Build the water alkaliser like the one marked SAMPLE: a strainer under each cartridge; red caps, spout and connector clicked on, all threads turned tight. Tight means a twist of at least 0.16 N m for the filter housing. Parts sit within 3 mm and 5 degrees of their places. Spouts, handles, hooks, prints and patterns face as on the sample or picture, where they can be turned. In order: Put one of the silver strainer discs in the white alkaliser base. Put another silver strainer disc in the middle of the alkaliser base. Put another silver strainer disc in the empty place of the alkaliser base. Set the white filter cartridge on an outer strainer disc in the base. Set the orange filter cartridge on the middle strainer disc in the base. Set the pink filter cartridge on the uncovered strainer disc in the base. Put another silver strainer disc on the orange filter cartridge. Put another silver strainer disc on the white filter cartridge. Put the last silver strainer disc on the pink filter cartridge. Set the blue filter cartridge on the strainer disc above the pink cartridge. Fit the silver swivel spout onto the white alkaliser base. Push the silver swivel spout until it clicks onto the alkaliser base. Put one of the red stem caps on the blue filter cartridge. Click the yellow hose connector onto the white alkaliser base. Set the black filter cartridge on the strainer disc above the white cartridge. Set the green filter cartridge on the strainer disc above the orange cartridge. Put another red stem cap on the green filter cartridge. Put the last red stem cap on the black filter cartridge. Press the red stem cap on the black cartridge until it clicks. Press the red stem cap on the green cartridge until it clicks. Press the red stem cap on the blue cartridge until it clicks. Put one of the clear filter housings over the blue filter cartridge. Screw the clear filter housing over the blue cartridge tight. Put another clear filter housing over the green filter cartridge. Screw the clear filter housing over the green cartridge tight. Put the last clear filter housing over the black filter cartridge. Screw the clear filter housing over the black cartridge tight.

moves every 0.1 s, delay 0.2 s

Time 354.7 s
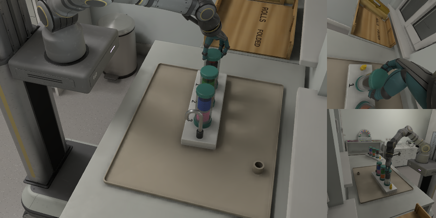C544 R541697517483598489583520551054t513507605i521573605m506574605e458620486

Ri499507500m500505500
Ri500503500
R499497500500493500500i500499500
R499493500500481500500i500499500
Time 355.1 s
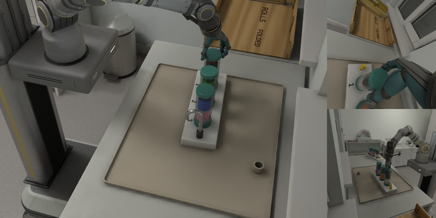C544 R541697517482598489584521550069t513499605i520581605m506581605e458619486

R499491500500464500500
R499491500500448500500
R499493500500436500500
R499496500500430500500
